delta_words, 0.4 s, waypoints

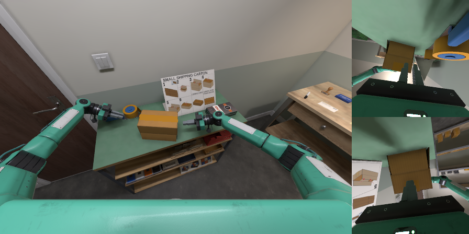R 58 589 473, -97 25 3, -3 0 -100, 0. L -362 576 523, 86 50 9, -12 3 99, 13. Base. Head 0 48. Camera 690, 0 75 67, 100 0 0

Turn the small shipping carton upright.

R right 0 open 1 L right 70 down 11 near 39 tipaway 2 cw 7 tipright 15 close 13 B500500501 E502499
